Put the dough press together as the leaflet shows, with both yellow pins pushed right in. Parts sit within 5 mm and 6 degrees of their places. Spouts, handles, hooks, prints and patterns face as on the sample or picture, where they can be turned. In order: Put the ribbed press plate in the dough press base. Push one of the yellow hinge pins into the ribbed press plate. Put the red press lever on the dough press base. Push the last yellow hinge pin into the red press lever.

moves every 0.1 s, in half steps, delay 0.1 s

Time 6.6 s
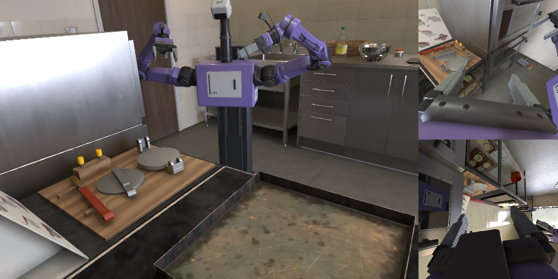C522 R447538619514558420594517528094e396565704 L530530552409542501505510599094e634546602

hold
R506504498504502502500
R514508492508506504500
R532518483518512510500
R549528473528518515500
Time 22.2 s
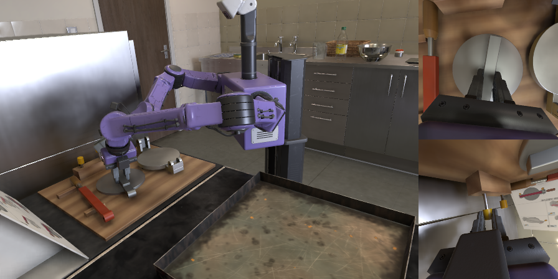C522 R393594487414545477526500403018e458553580 L421611457481594530585500553023e513549423

R546458501474522485500e506480500
R560472505461532479500e506484500
R572490510453542473500e506488496
R582502512449548471500e508486492
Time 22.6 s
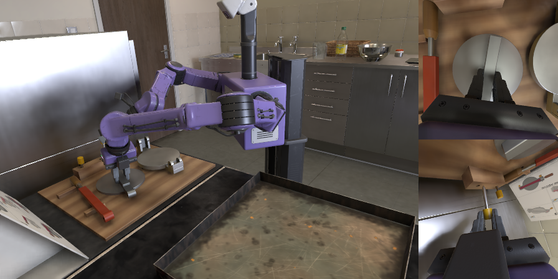C522 R401587488415549481512483402018e459549580 L421611457481594530585500553023e513549423

R590508510445552469500e510484492
R592510510445554469500e512482490
R592512510443554467500e512480494
R592512510445552467500e512478496
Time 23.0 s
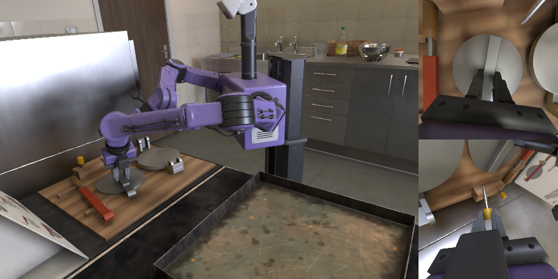C522 R415588489420559488479454414018e460546580 L421611457481594530585500552023e513549423

R594512508443552467500e512474500
R594512508445552467500e512474500
R594512506445554467500e512474500
R594512506447556467500e514474500 L500498500
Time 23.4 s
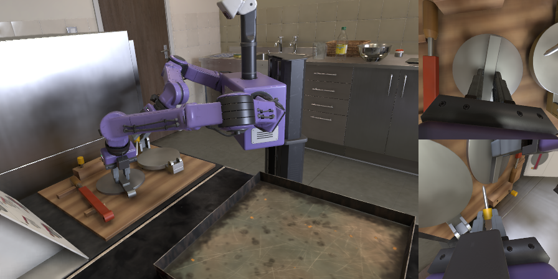C522 R431590491429570489447437443018e462542579 L421611457481594530585500552023e513549423

R594512504449556465500e516474498 L500492502
R594514502451558463500e516474498 L500480502
R592514500453558463500e516474500 L502460504
R594512500453558463500e514476500 L504436508
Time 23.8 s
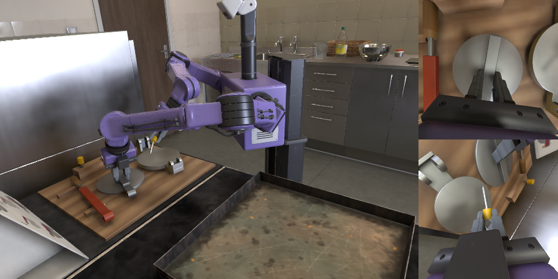C522 R446592491440580489422439483018e465538580 L421610457482594530585500553023e513549423

R596512500453558463500e512478504 L514422520500498500500
R596510500453558463500 L523416535502496498500
R594512498453558461500 L535430557504494496500
R592510498453558463500e508480512 L546448575506492496500
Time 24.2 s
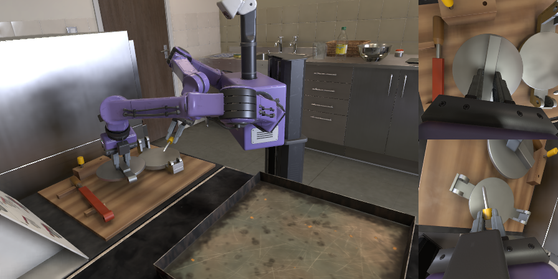C522 R462594491454587484413458525018e467534580 L423599461482594530584499554023e514545424

R592510496455558463500e506484514 L560470591506490494500
R590510496455556463500 L572484598506488492500
R582516496459552465500 L584496598508488492500
R572524496463546471500 L588502590508488492500
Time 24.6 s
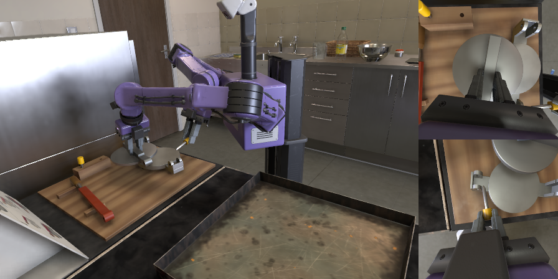C522 R475596490465590476420484557018e469531582 L431594473483593531581495558023e518542423

R554532497471534479500e502496500 L582506576508490494500
R540536497480524484500 L569508558506492494500
R522534499 L549508539504494496500
R510528500 L529508523
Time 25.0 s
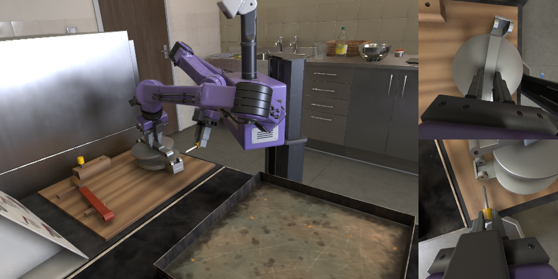C522 R486601490471589466435508576018e469529583 L446596488485593534577489563023e522543421

R502518502
R500508500500500500500
R500502502 L502496502
hold
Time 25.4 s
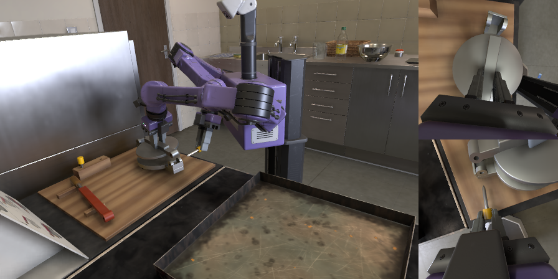C522 R487604490472590465436510576018e469530582 L448597490486593534576488564023e523543421

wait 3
L500502500502500500500
L500508498
L502510498
L502508500
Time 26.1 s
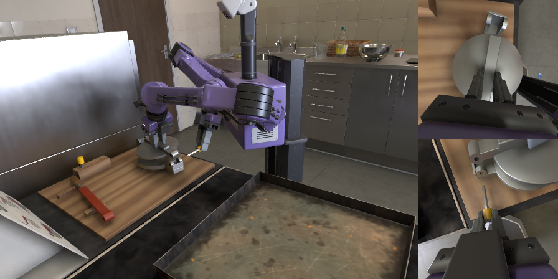C522 R487604490472590465436510576018e469530582 L448598490486593535576488564023e523543421

L502504500
L500500500
L498498498
L496496496
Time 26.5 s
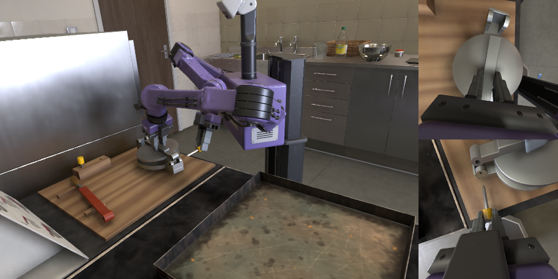C522 R486604490472590465436510576018e469530582 L448599490486593535576488564023e523544420

L496498496
L498498498498500502500
L500500500494502508500
L502502500492502514500
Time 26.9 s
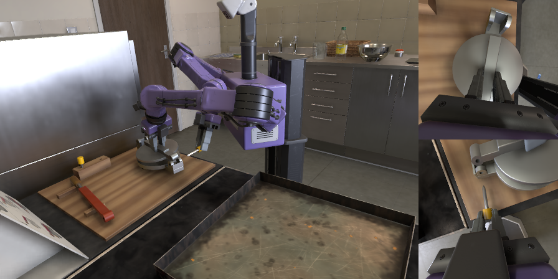C522 R487604490472589465436510576018e469530582 L448600489486593535575487565023e523544420

L502506502490502516500
L504510502488502514500
L504512502492502510500
R500500500 L504514502
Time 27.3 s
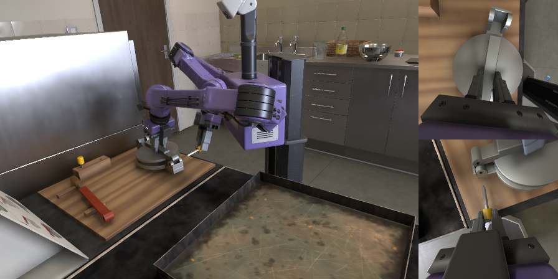C522 R487604490472590465436510576018e469530582 L448601490479593529576497565023e524544420

L504512500
L504510498
L504506498
L504504500
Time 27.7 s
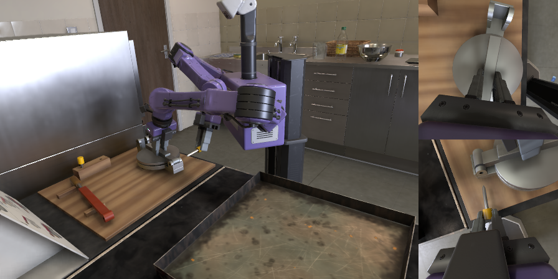C522 R486605490472590465436510576018e469530582 L448604490477593528577500564023e524544420

hold
hold
L502502500500500500521
hold
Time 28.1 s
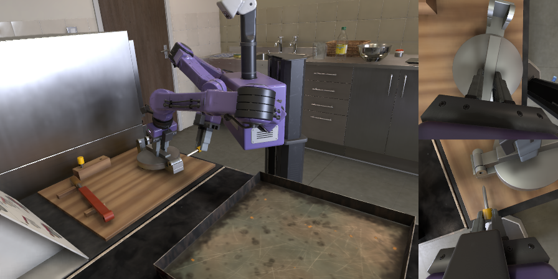C522 R486605490472589465436510576018e469530582 L449605490477593528577500564023e524544420

hold
hold
hold
R498500498498500502500 L500494502
R496502496 L500486500
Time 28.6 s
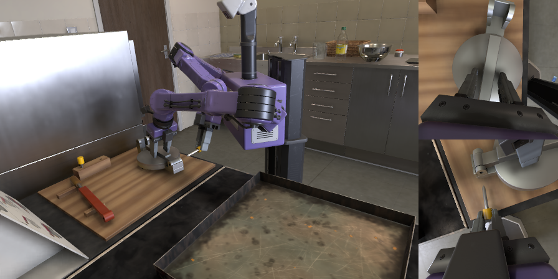C522 R487605490472589465436510576018e469530582 L449605489477593528577500564044e524545419

R490506492494502506500 L504474492504500496500
R488510488492502508500 L508470480508500492496
R484512486490502510500 L513472460514500484500
R484512486492502510500 L519480442519500478487
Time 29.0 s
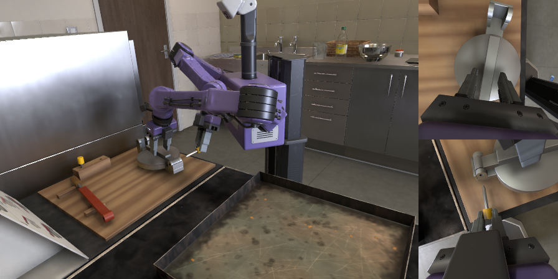C522 R486605489470588464436510576018e470530581 L449602489478593529577499564044e526545419

R486510488492502508500 L526494419527500467500
R490506490494500508500 L530506405531498461486
Re498506496 L534518401533500459500
L532524409531500463483
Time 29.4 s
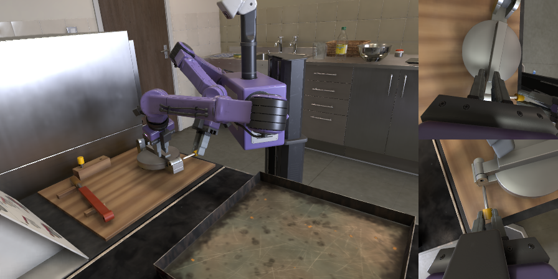C522 R483607487465584459436510577018e470529580 L453600477493591542574477563017e532551415

L530534427525500469500
L525538447519500476500
L521542471512500484500
L516540490
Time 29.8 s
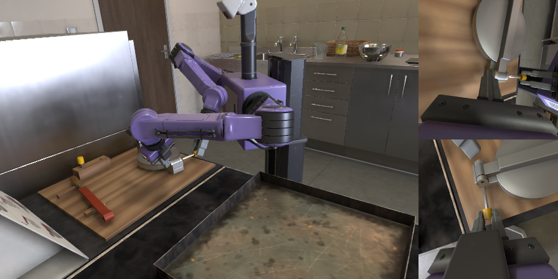C522 R483607486464584459436510576018e470530580 L458605463509582556568454557000e535557413

L510534500
L506526504
hold
hold
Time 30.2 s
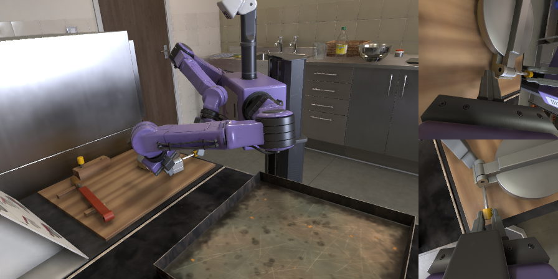C522 R483607486464584459436510576018e470530580 L460611462512580558566450556000e535559413

hold
hold
R498500498 L502500502
R494500496500500498500 L504500504
R492500494 L506500506502500500500
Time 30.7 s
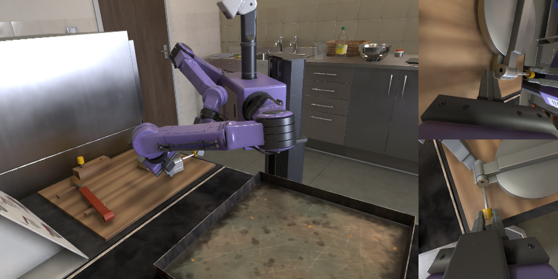C522 R482607486464584459436510576018e470530580 L460611462512580558566450556000e535559413

R490500492 L506500506
R488500490 L506500506
R486500488
R484500486 L506500506
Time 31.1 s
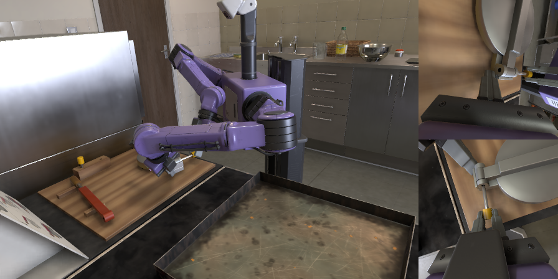C522 R481607485465584459436510576018e469531579 L461611463512580559566449556000e536560412

R480498484
R473500479 L508500508
R469500475
R467500475
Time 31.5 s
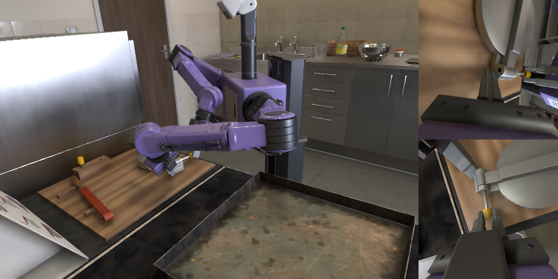C522 R478607482465584459436510576018e469532579 L461611463511581558566450556000e537560412

R467500475
R467500475e494518488
R467500475e494520488
R471500477e494518488
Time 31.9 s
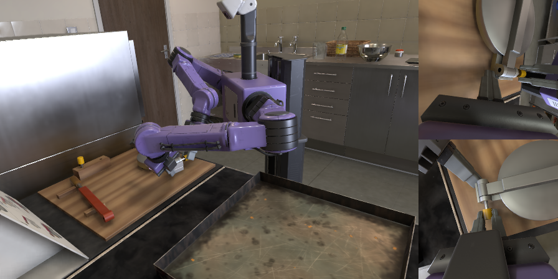C522 R474607479465585459436510576018e468534577 L461611463511581558566451556000e537560412

R476500481e496514490
R482500486e498508492
Re500506494
hold
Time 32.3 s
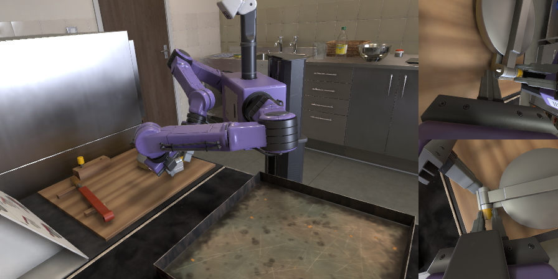C522 R471607477465585460436510576018e467536576 L461611463511581558566451557000e537560412

L508500508502502496500
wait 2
R490500492 L510500510
L512500510
R492500494 L508500506502500498500
R498500498500500500500 L504498502500500500500
L502498502
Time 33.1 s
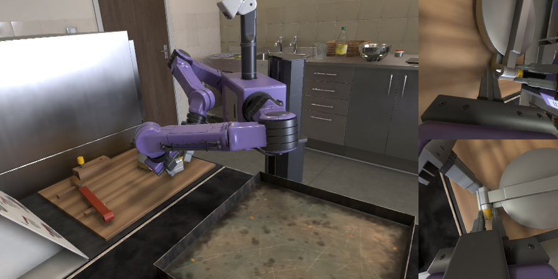C522 R471607477465585460436510576018e468536576 L461611463510581558566451557000e537560412

R500500500500500500528 L500498500
hold
hold
hold
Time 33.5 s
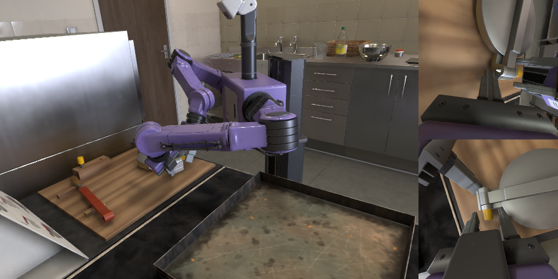C522 R471607476466585460436510576044e468536576 L461611463510581558566451557000e537560412

L500498500
R502496502 L498492500
R502492502 L496484498
R506478506 L490468494500498498500
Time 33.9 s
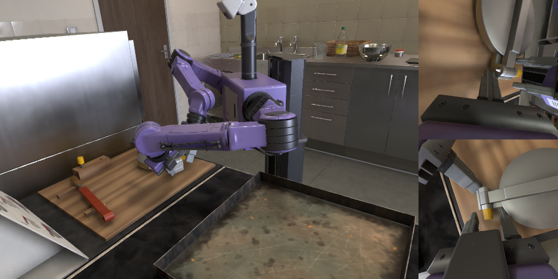C522 R471607476465585460436510576046e468536576 L461611463511581558566451557000e537560412

R506466508502498502500 L486454488500496498500
R502456512506492506500e502484514 L476446485498486494500
R494452514512484512500e500488514 L466448483496474492500
R476456515520472518500 L453462479492456488500
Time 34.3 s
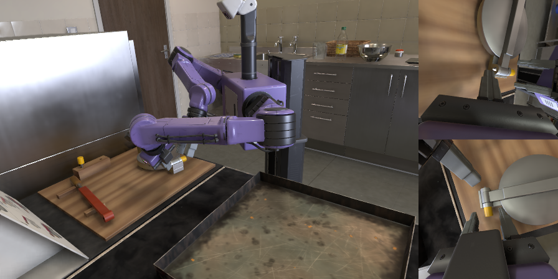C522 R472602478465585460434508575046e469534577 L458603461510581558563450560000e536558413

R458464513531462525500 L445478477490442486524
R442474509537454531500 L441490475486432484500
R432482508543448535500e494514494 L439498473486426482531
R428486508545444537500e490520492 L439500471484422482500
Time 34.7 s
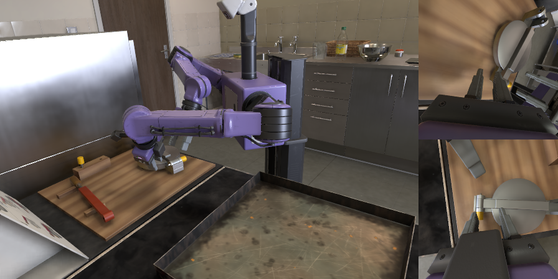C522 R465596480460586467420486558046e468533579 L449599457498584554535450579034e534555414

R426486508545442537500e490520494 L439502471484420482510
R424486508545442537500e490518494 L439500471484420482500
R424484508545442539500e492518496 L441500471484420482508
R424484508545444539500e490518498 L441500471484420482500
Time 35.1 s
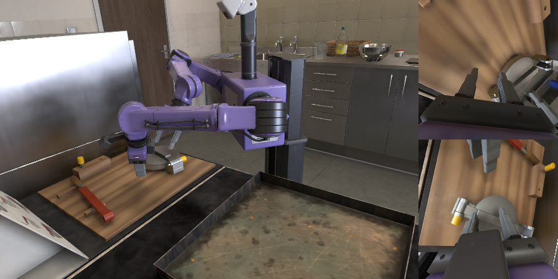C522 R453594481452584474413457522046e466537578 L439600452486590542491457590052e531551415

R426484506545442539500e490518498 L443500469484418482504
R424484504545442539500e490516500 L445496467482416482500
R422484504547442539500e490518500 L449494465482414482500
R420486502549442539500e490520500 L451490463480414484500
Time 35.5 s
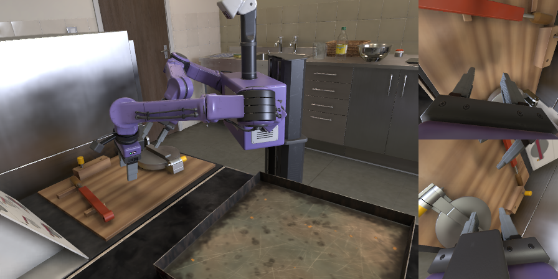C522 R440591482442578477424438480046e465540577 L430600447480595524446468578056e525546419

R416486500551442541500e490520498 L455488463480412484500
R414488496555442543500e492522494 L457486463480410484500
R410486494557442545500e492522492 L457486463480408484500
R410486492559442545500e492522494 L459484463478408485500
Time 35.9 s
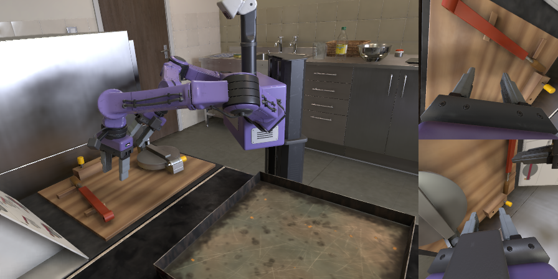C522 R426589481432570478453436440046e463543577 L422598440482598503412482544056e516539426

R408486490557442545500e492520496 L459484463478410483500
R408488488557442545500e492518500 L461484463478410483500
R408488488557442545500e492518502 L463486465480410482500
R410488488557442545500e492516504 L463486465480412484500
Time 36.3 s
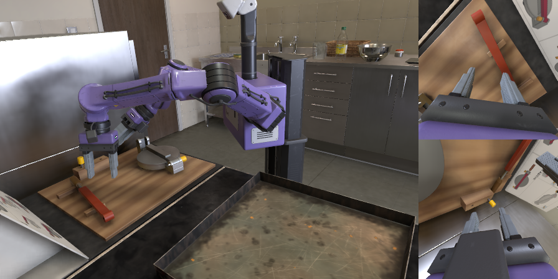C522 R410587480423559475493454411046e462547576 L416595434496599485400495494056e503534438

R412490486557442545500e492518504 L465490469480416484500
R418498486549450539500e492520500 L469502475482426486500
R424508484541458533500e494524494 L476518483484440490500
R436520484529470523500e496528486 L482534488488458494500
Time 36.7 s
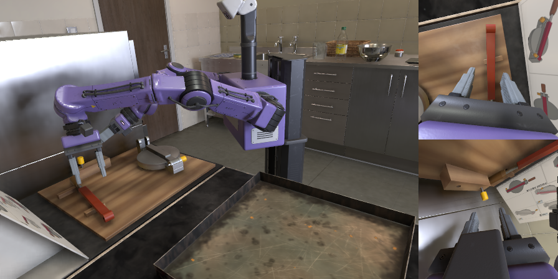C522 R396586477419548468530487405046e460550576 L410594429515596477414501449056e487541453

R450528483518480516500 L490544492492474496500
R466526485 L496544494
R478522489 L498534498
R488512494500498500500 L500520498
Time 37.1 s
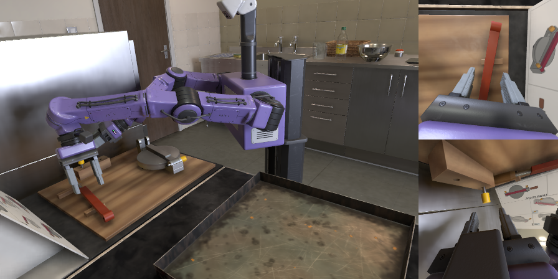C522 R387590475418545464541500409046e460554574 L408601428521595475423500436056e479554460

hold
hold
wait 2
R498504500 L500510500
R494512498 L500520500
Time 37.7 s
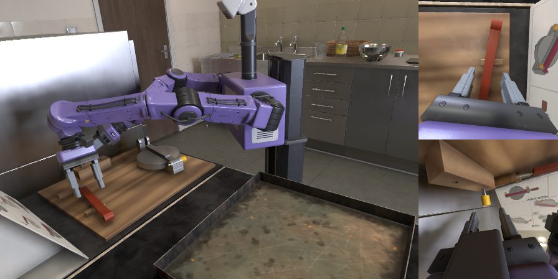C522 R386591474419545463542500409046e460556572 L408603427521595475423500436056e479554459

R490524496 L502534500
R486532492 L502540500
R484534492 L502534500
R486532494 L500522500
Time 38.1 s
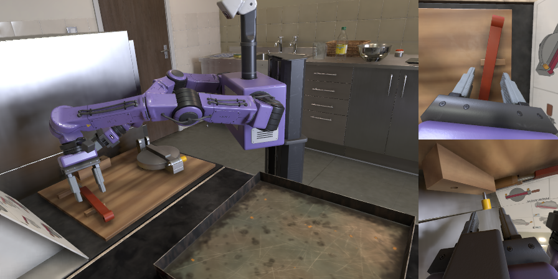C522 R385594474419545463542500409046e461558571 L408608427521595475423500436056e479554458

R490520496
R494512498
hold
hold
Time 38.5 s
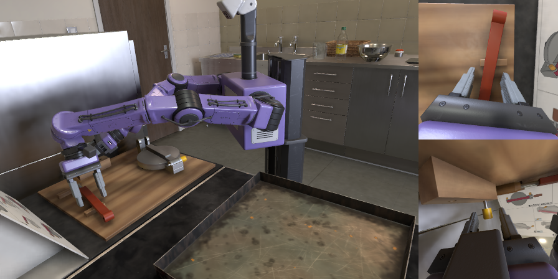C522 R382598473419545463541500409046e461561569 L408610427521595475423500436056e479555457

hold
R500500500500500500460 L500500500500500500460
R500500500500500500460 L500500500500500500460
R500500500500500500460 L502500500500500500460
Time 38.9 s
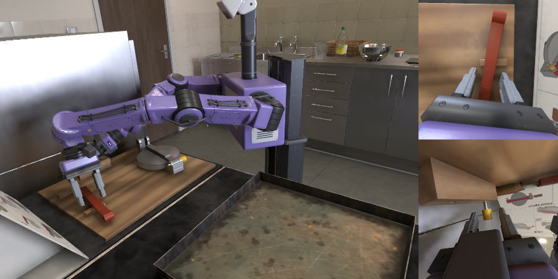C522 R382599473419545463542500409046e461561568 L408610427521595475423500436051e479555457

R502500500500500500481 L502500500500500500477
hold
L500500500
hold
hold
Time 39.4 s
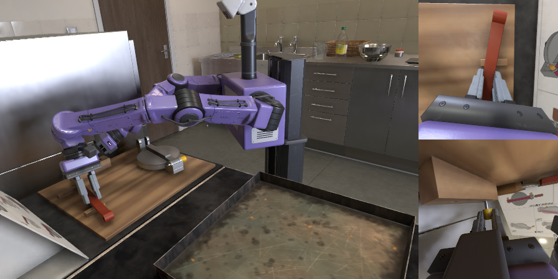C522 R382599473419545463541500409018e461561568 L409610427521595475423500436023e480555457

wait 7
R502494498
R502486498
R502470498e500492504
R502454500e500484506 L502496500
